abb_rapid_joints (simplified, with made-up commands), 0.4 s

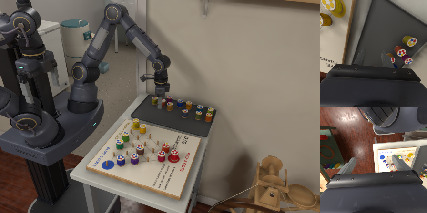R joints -40 -21 -5 101 -20 111 29, 220 -240 371, 0 0 -100, 0 100 0, 110. L joints -6 26 -10 102 -20 53 27, 457 252 93, 0 0 -100, -31 95 0, 46. Torso joints 522. Base. Camera 813 -786 791, -27 79 -55, 94 35 4
T_ROB_R: MoveAbsJ [-39.7,-21.3,-5.5,100.9,-19.7,111.0,29.4], v10, fine, tool0;
T_ROB_R: g_MoveTo 110.0;
T_ROB_L: MoveAbsJ [-5.7,26.3,-9.7,101.5,-20.0,53.0,27.1], v10, fine, tool0;
T_ROB_L: g_MoveTo 46.3;
Set_torso [521.5];
Set_base [0.0,0.0,0.0];

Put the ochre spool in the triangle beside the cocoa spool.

T_ROB_L: MoveAbsJ [5.6,29.5,-9.7,93.1,-18.1,54.0,10.0], v300, fine, tool0;
